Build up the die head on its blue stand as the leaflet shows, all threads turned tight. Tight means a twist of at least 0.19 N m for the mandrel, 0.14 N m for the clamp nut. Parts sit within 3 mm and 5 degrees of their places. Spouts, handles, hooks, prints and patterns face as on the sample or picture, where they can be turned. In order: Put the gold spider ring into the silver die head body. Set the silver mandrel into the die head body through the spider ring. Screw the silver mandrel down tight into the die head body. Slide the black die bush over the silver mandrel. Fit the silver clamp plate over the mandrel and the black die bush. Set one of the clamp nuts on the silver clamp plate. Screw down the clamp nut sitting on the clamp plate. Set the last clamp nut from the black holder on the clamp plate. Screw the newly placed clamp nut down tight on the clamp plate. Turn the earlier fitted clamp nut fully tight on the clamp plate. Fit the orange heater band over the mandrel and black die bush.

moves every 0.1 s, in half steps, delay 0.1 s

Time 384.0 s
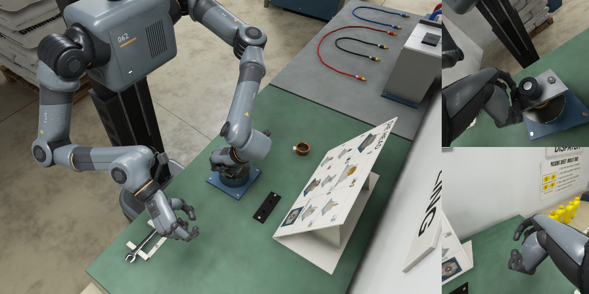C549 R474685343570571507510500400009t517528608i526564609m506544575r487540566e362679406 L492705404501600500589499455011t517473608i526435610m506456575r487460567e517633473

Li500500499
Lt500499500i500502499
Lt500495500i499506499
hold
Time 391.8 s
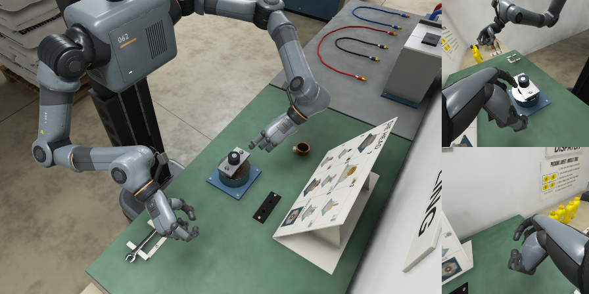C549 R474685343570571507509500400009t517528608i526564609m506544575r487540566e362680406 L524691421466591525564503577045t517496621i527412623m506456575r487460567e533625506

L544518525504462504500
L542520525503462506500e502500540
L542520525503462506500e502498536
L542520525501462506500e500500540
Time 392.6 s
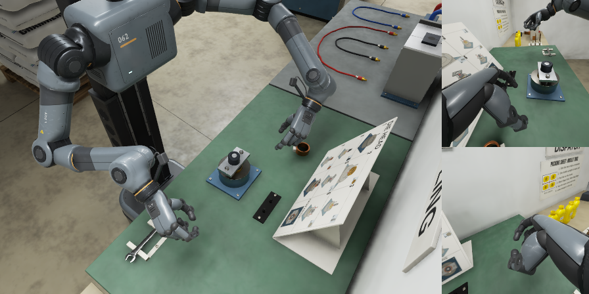C549 R474685343570571507509500400009t517528608i526564609m506544575r487540566e362680406 L542699430448585503512504599045t517496621i527412623m506456575r487460567e533626523

L539520526497462508500
L539520526497462508500
L539518526497462510500
L539518526497462510500
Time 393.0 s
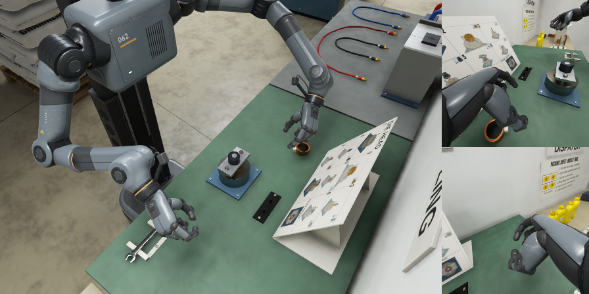C549 R474685343570571507509500400009t517528608i526564609m506544575r487540566e362680406 L550703435443581486483505598045t517496621i527412623m506456575r487460567e531627531

L539520526499462508500
L537522526499462508500
L537520526497462508500
L537518526497462508500
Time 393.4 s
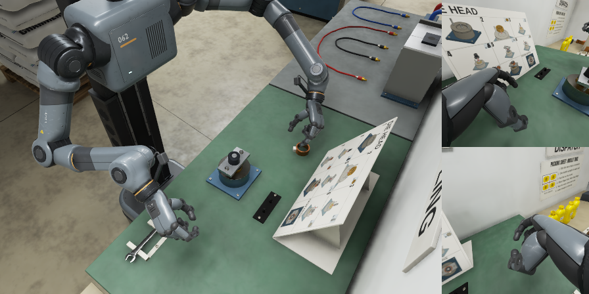C549 R474685343570571507509500400009t517528608i526564609m506544575r487540566e362680406 L559708439444577469456504590045t517496621i527412623m506456575r487460567e529629538

L537518526497464508500e487514529
L534518524497466508500e487518525
L528516521497470506500e492510517
L524512517500474504500e495504513
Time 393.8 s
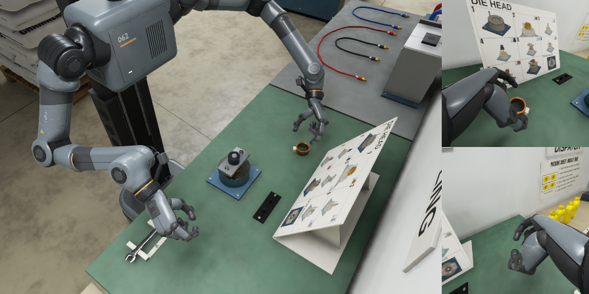C549 R474685343570571507509500400009t517528608i526564609m506544575r487540566e362679406 L566711443449573456436502577045t517496621i527412623m506456575r487460567e528631542

L517510512500480504500e495506512
L513506507500486502500e495508510
L508504505500492502500
hold
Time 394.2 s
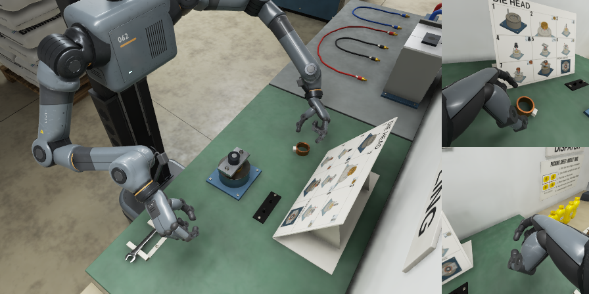C549 R474685343570571507509500400009t517528608i526564609m506544575r487540566e362680406 L570713445453572449426500568045t517496621i527412623m506456575r487460567e526632545

hold
L500500500
hold
Lt500501500i500499500
Lt500504501i500495501m500499511
Lt500509502i501489502m500485534
Lt500514501i501488501m500463545
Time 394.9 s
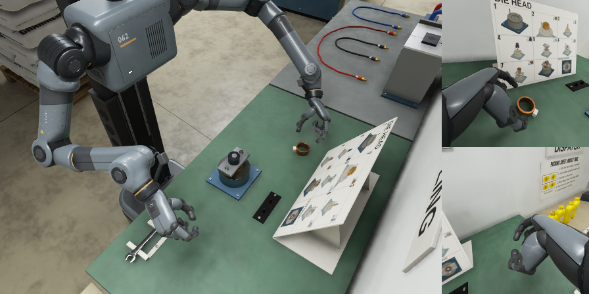C549 R474685343570571507509500400009t517528608i526564609m506544575r487540566e362680406 L570713446453572449426500567050t516498622i528408624m506456583r487460567e526632545

Lt501512499i501490499m500443534
Lt501507499i501494499m500459516
Lt500503499m500475501
Lm500489499
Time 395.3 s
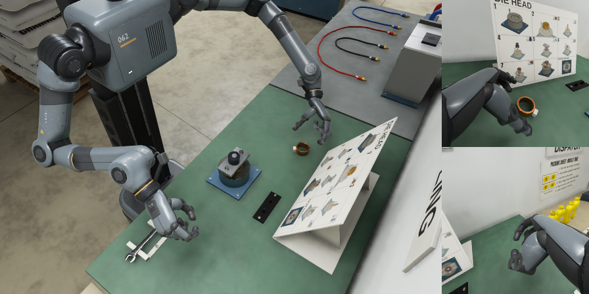C549 R474685343570571507509500400009t517528608i526564609m506544575r487540566e362680406 L570713446453572449426500568096t517512622i529394623m506402626r487460567e526632545

Lm500493499
L496502496t500496501i499505501m500507500
L489508487t500490502i499510501m500512500
L482514476t500485502i499512501m500512500
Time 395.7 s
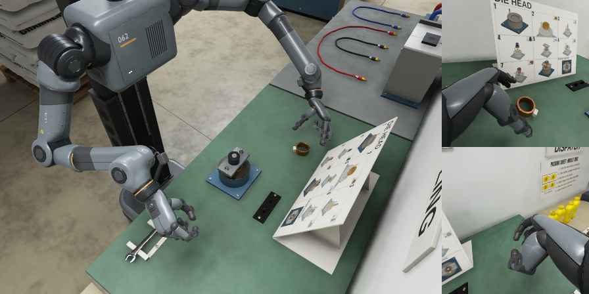C549 R474685343570571507509500400009t517528608i526564609m506544575r487540566e362680406 L570713445453572449426500567095t517510623i529398625m506399625r487460567e526633544

L477518469t500493501i500504500m500499500
L479524472t500488501i500504501m500504500r500500498
L486530484t500500499i500501500m500503500r500501500
L494532495500500498500t500499500i500503500m500505500
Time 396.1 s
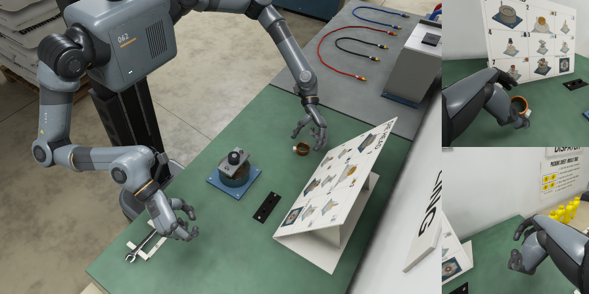C549 R474685343570571507509500400009t517528608i526564609m506544575r487540566e362680406 L566717440453572449426500568077t517498624i528406625m506405625r487459567e527635541

L498528500t500500499i500502499m500503500r500500501
L500518500t500499500i500500499m500501500
L500508502t501483499i500506500m500508499r500499498
Lt500499500i500502500m500501500r500500499
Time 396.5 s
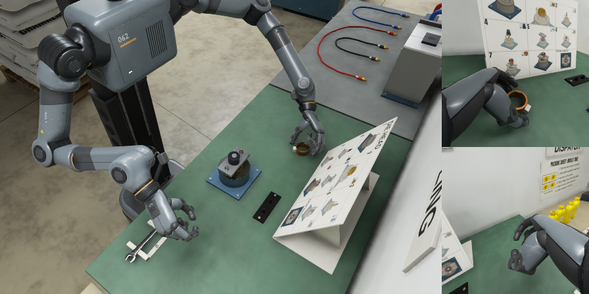C549 R474685343570571507509500400009t517528608i526564609m506544575r487540566e362679406 L565722439453572449426500568070t517496624i528409624m506410625r487460567e526639540

Lt500503500m500499500r500500501
Lr500500501
Lt500499500i500502500m500501501
Lt500492499i499508500m500508500
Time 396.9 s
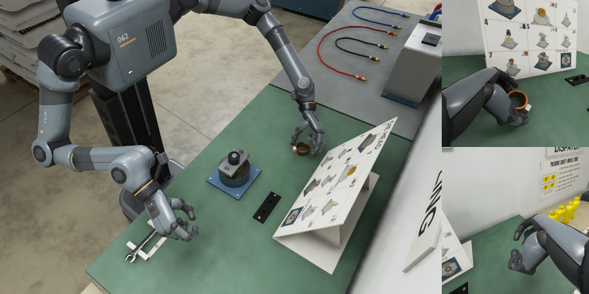C549 R474685343570571507509500400009t517528608i526564609m506544575r487540566e362679406 L565722439454572449426501568066t517494624i527411625m506412624r487460567e526639540

Lt500489499i499513500m500512500
Lt500489500i499512500m500512500
Lt500497500i500501500m500501500
Lt501485498i500505499m500505499r500500498
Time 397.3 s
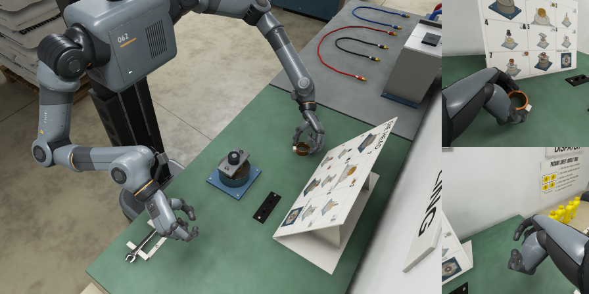C549 R474685343570571507509500400009t517528608i526564609m506544575r487540566e362680406 L565722439454572448426501567047t517485623i526422625m506422625r487460567e526639540

Lt502470493i499513498m500512497r500500497
Lt503463488i498520496m500518495r500500497
Lt504465489r500500497
L500492500t504463488i498523495m500522494r500500497
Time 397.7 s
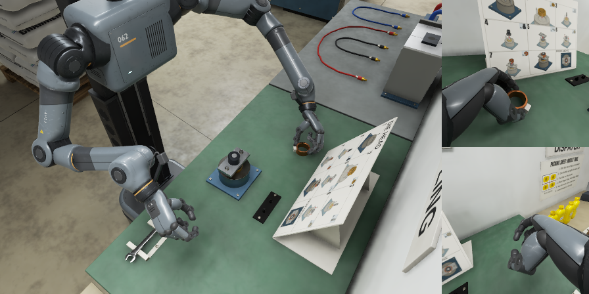C549 R474685343570571507509500400009t517528608i526564609m506544575r487540566e362680406 L565722439454572448426501567043t516481623i526422624m506421624r487460564e526639540

L500478500r500500497
L500468498i498522495m500521494r500500497
L500470500t505465489i498519496m500518495
L500480500t504470492i499516497m500515496r500499497
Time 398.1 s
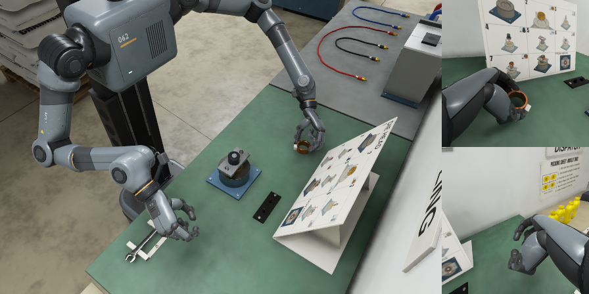C549 R474685343570571507509500400009t517528608i526564609m506544575r487540566e362680406 L565719439453572449426500567043t516482623i526423624m506422624r487459560e526636541

L500492500t504472492
Lt504473493i499515497m500514496
Lt503474494i499514498m500513497r500499499
Lt503473493m500514496
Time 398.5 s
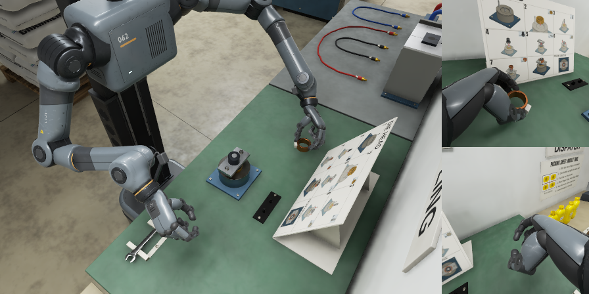C549 R474685343570571507509500400009t517528608i526564609m506544575r487540566e362680406 L565717439453572449426500567043t517482623i526423625m506422624r487459557e527634542

L490494497498502500500i499515497r500499499
L479486490498506500500t503472493e504484498
L464476482500510500500t503470492i499517497m500515496e508468497
L450464475500512500500t504469492m500516496e508464501
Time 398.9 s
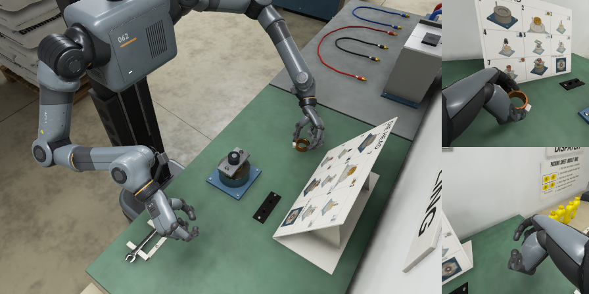C549 R474685343570571507509500400009t517528608i526564609m506544575r487540566e362679406 L562715438452572450428501570043t517482623i526423625m506422624r486457556e528631541

L431458468500516500500
L421450463500518498500
L418446461500520498500
L416446459500520500500
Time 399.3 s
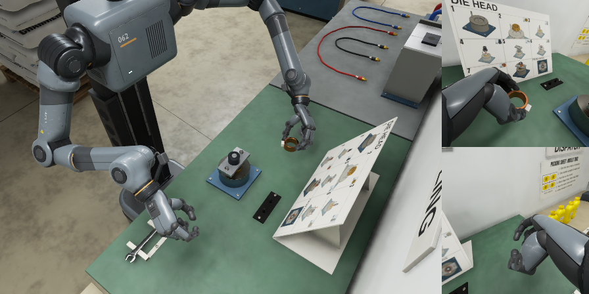C549 R474685343570571507509500400009t517528608i526564609m506544575r487540566e362679406 L549707432448572455436501576043t517482623i526423625m506422624r486457556e529624541

L416448461500520500500t503470492i499516497m500514496
L414446459500520500500
L416446459500520500500
L414446459500520500500e507434456
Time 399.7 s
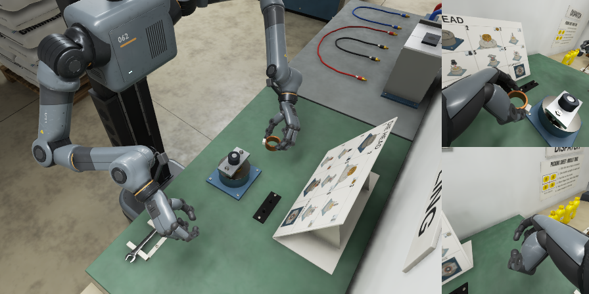C549 R474685343570571507509500400009t517528608i526564609m506544575r487540566e362679406 L530696425442573464447501585043t517482623i526423625m506422624r486457556e531613537

L414448461500520500500
L414446459498520500500
L420462461500520498500
L429480466500522498500
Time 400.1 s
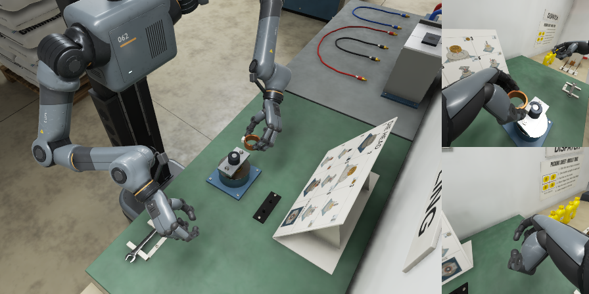C549 R474685343570571507509500400009t517528608i526564609m506544575r487540566e362679406 L509684416438573473462502593043t517482623i526423625m506422624r486457556e532598523

L452510479500518500500
L479538492500514500500
L496542498500510500500
L500534500500506500500
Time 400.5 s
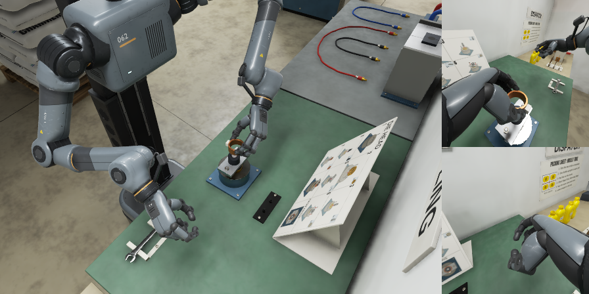C549 R473685342570571507509500400009t517528608i526564609m506544575r487540566e362679406 L501686413436574481473501596043t517482623i526423625m506422624r486457556e533603520

L502518500
hold
hold
hold
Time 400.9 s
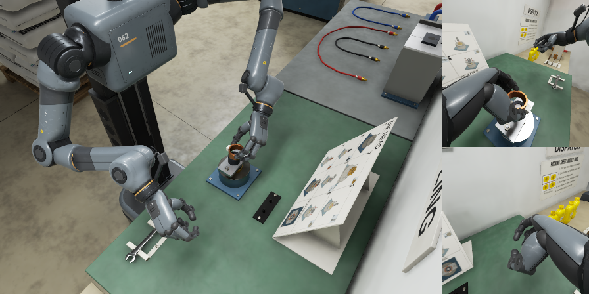C549 R474685343570571507509500400009t517528608i526564609m506544575r487540566e362679406 L501691412435574483476501597043t517482623i526423625m506422624r486457556e534609520

L494504503500502498500
L487508505502502496500
L488512503
L494514501500500498500
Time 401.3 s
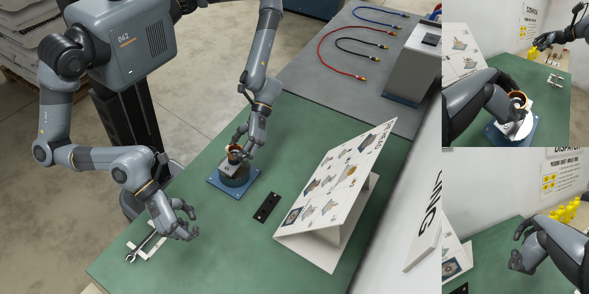C549 R474685343570571507509500400009t517528608i526564609m506544575r487540566e362679406 L499692413436575484477501597043t517482623i526423625m506422624r486457556e534607518

L500518502
L502520502
L502520502
L500518500
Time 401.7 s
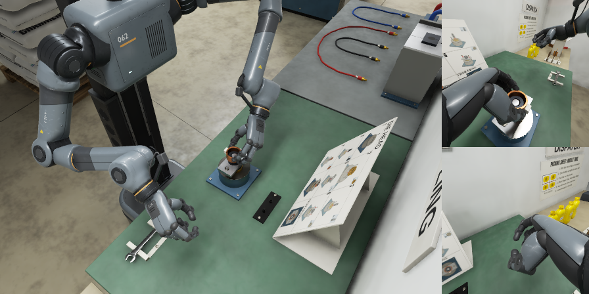C549 R474685343570571507509500400009t517528608i526564609m506544575r487540566e362679406 L499696413437576484477501597043t517482623i526423625m506422624r486457556e534609517

L500516500
L500514500
hold
L500502500
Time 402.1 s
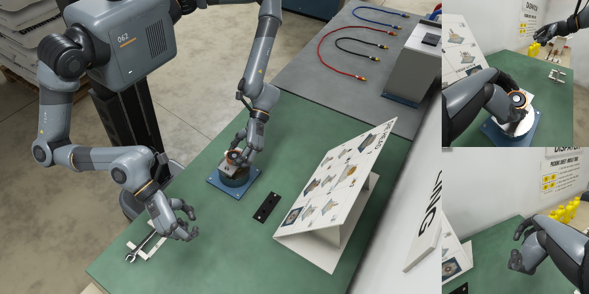C549 R474685343570571507509500400009t517528608i526564609m506544575r487540566e362679406 L499700413437576484477501597043t517482623i526423625m506422624r486457556e534612517

L500500500
hold
hold
Lt502483497i499509499m500508498
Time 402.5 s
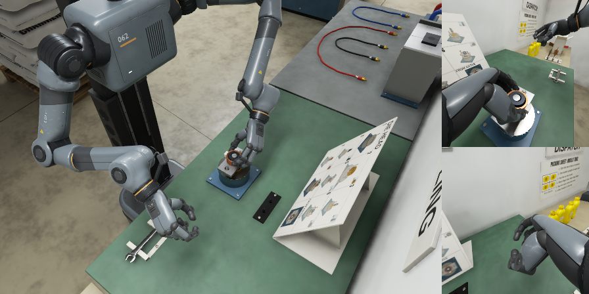C549 R474685343570571507509500400009t517528608i526564609m506544575r487540566e362679406 L499700413437576484477501597043t517482623i526423625m506422624r486457556e534612517

Lt500498500i500501500m500501500
Lt500501500i500499500m500499500
Lt500501500i500499500m500499500
Lt500501500i500498500m500498500
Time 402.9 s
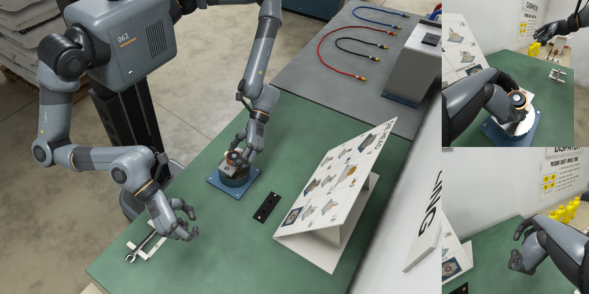C549 R474685343570571507509500400009t517528608i526564609m506544575r487540566e362679406 L499700413437576484477501597047t517485624i526421625m506421625r486457556e534612517

Lt500502500i500498500m500498500
Lt500508500i501493500m500493500r500501503
Lt500506500i500495500m500495500r500502506
Li500498500m500498500r500502508
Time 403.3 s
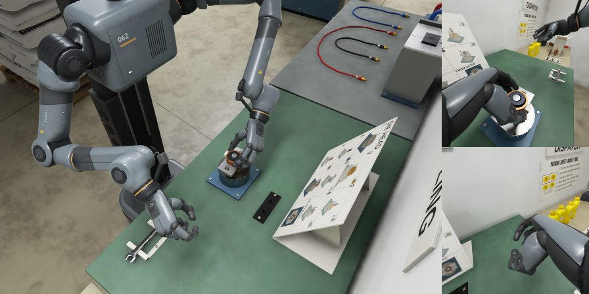C549 R474685343570571507509500400009t517528608i526564609m506544575r487540566e362679406 L499700413437576484477501597059t517491624i527416625m506415625r487459559e534612517

Lm500501500
Lt500499500r500500504
hold
hold
Lr500500501
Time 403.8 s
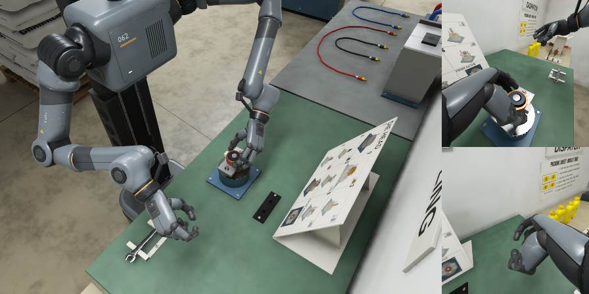C549 R474685343570571507509500400009t517528608i526564609m506544575r487540566e362679406 L499700413437576484477501597058t517491624i527416625m506416625r487459566e534612517

Le501512510
Re500500500 Le500526520
L498502502e497540524
Le495548530
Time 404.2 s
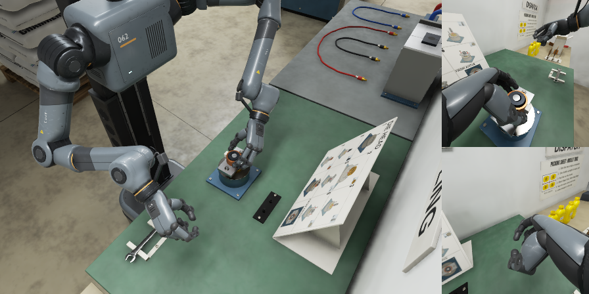C549 R474685343570571507509500400009t517528608i526564609m506544575r487540566e362679406 L499700413437576484477501597058t517490624i527416625m506416625r487460567e534617520

L498502502e493554531
L500500502500500500500e490554535
L498502502e486562533
Le483562528
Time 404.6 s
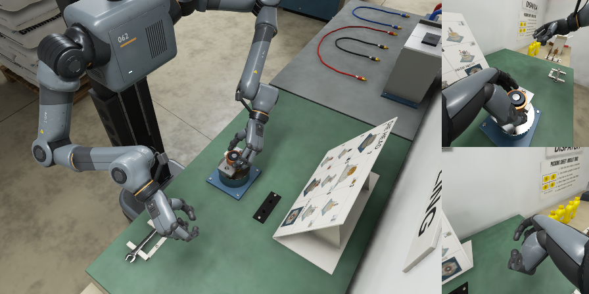C549 R474685343570571507509500400009t517528608i526564609m506544575r487540566e362680406 L499700413437576484477501597058t517490624i527416625m506416625r487460567e532629527

L498502502e479564526
L498502502502500502500e475566524
Le472566519
L496504500e466570516
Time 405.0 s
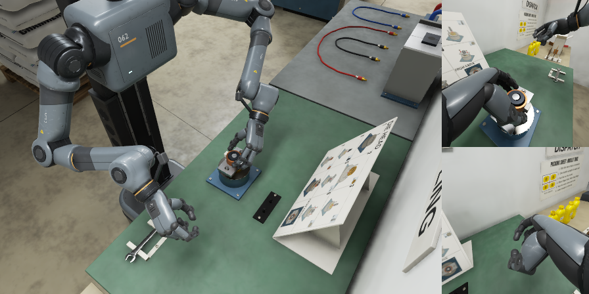C549 R474685343570571507509500400009t517528608i526564609m506544575r487540566e362679406 L499699413436576484477501597059t517490624i527416625m506415625r487460567e528639531

Le460572514
Rt500499500i500502500 Lt500502500i500498500m500501500e457572509
Rt500493500i501507500 L502502504500498500500t500507500i501493500m500494500e467550511
Rt500489501i501512500 L512498505500492500500t500511500i501490500m500489500e485520512
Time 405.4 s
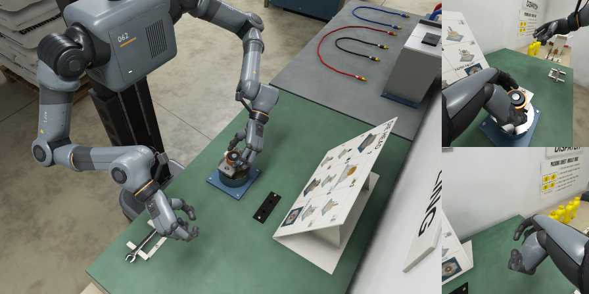C549 R474685343570571507509500400010t517528608i526565609m506544575r487540566e362679406 L500699413437576484476501597061t517491624i527415625m506414624r487460567e520654534

Rt500487505i501516506 L529490507500486500500m500490500
Rt500484512i501517514 L545484513500478502500m500496500
Rt500486513i501512513 L557482516498472502500
L566478519498466502500i500499500
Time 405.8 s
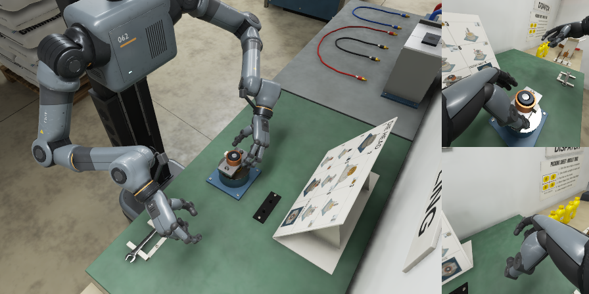C549 R474685343570571507509500400042t517507619i527588622m506544575r487540566e362679406 L509697415440575473461501592080t516502624i528406625m506404625r487460567e518655541

Ri500501502 L570478520498464502500
L570476520498464500500
L570476520498464500500
L570478520498464502500
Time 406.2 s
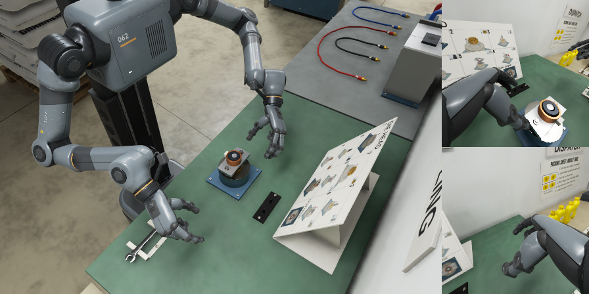C549 R474685343570571507509500400046t517504623i527589624m506544575r487540566e362679406 L523692419447574459441502580081t516502624i528405625m506404625r487460567e515654546

L566478521498464502500
L562478523498464500500
L556476526498464500500
L549474529500464502500
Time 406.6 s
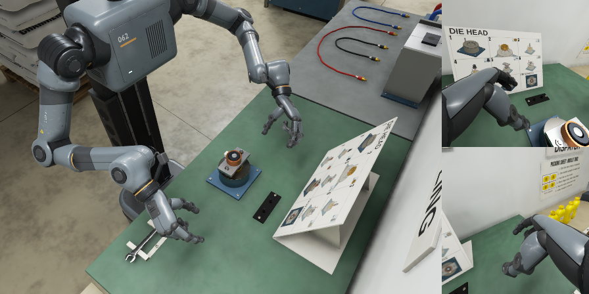C549 R474685343570571507509500400046t517504622i527589624m506544575r487540566e362679406 L539687424461573444419502559081t516502624i528405625m506404625r487460567e510658552

L541472535498464502500
L534472538498464500500
L526472543498464500500
L519470546498464502500
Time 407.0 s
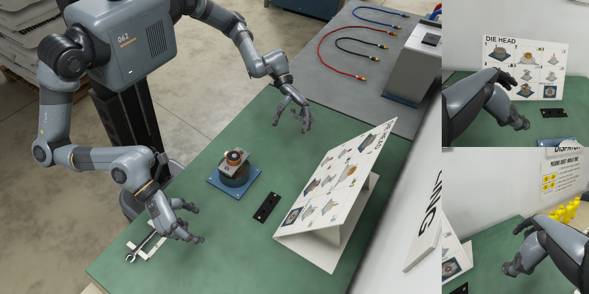C549 R474685343570571507509500400046t517504622i527589624m506544575r487540566e362679406 L548681432477572435406502535081t516502624i528405625m506404625r487460567e503662555

L513470550500464502500e466514520
L507470551500464500500e468512521
L503476547498466500500
L500488538498470502500
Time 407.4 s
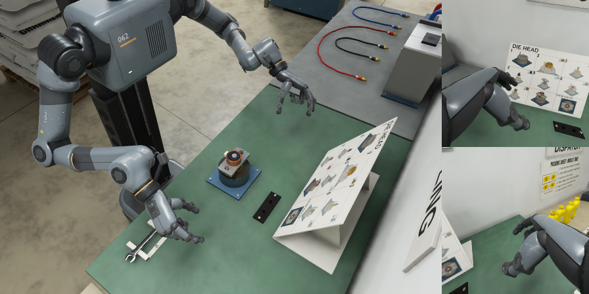C549 R474685343570571507509500400046t517504622i527589624m506544575r487540566e362679406 L551675442493571430401501511081t516502624i528405625m506405625r487460567e497665559

L500504522500474502500
L497518508500480500500
L498524502500484500500
L498520500500490500500
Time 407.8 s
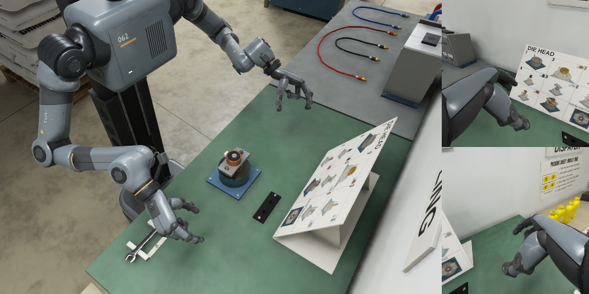C549 R474685343570571507509500400046t517504622i527589624m506544575r487540566e362680406 L552677446506571430400500491081t516502624i528405625m506405625r487460567e490671558

L498512500500494500500
hold
hold
hold
